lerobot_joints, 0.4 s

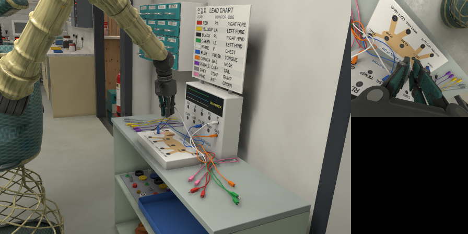R joints 159 31 9 116 -40 -40 1, 677 -311 949, 18 12 -98, -39 92 4, 11. Torso joints 495. Base. Camera 55 -1498 1328, 47 84 -29, 88 -48 4
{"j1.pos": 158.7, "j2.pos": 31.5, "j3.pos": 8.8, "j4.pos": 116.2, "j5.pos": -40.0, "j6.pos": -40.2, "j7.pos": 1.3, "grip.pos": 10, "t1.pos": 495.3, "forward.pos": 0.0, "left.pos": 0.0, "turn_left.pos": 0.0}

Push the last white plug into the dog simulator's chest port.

{"j1.pos": 153.2, "j2.pos": 27.6, "j3.pos": 7.3, "j4.pos": 120.8, "j5.pos": -46.8, "j6.pos": -23.1, "j7.pos": 5.4, "grip.pos": 0, "t1.pos": 496.4, "forward.pos": 0.0, "left.pos": 0.0, "turn_left.pos": 0.0}
